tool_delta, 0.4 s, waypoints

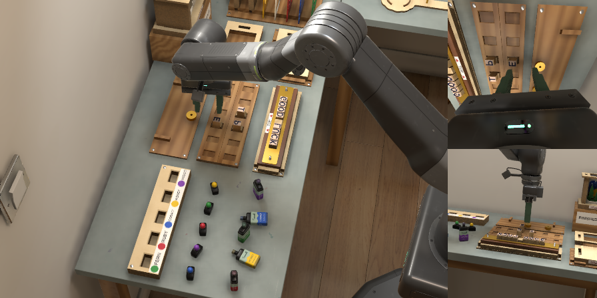R -61 1379 1095, 0 100 0, -99 0 10, 40. Camera 1432, -1 82 58, 100 2 0

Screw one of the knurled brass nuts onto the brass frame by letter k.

R496542518500500499500
